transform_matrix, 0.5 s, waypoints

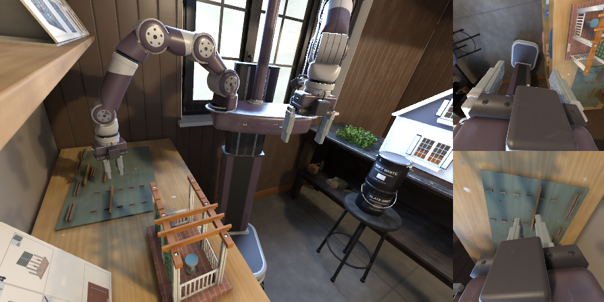R 247 -577 1000, 0 1 -100, 57 -82 -1, 28. L 414 0 1243, 0 0 -100, 0 -100 0, 94. Base. Camera 900 -308 1448, -87 17 -46, 14 98 11
right matrix: 0.821 0.572 0.004 0.247 0.571 -0.821 0.010 -0.577 0.009 -0.006 -1.000 1.000; gripper: 0.028
left matrix: 1.000 0.000 -0.002 0.414 0.000 -1.000 0.001 0.000 -0.002 -0.001 -1.000 1.243; gripper: 0.094
base: 0.000 0.000 0.000

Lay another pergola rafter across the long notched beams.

right matrix: 0.963 0.269 0.006 0.213 0.269 -0.963 -0.004 -0.616 0.005 0.005 -1.000 0.921
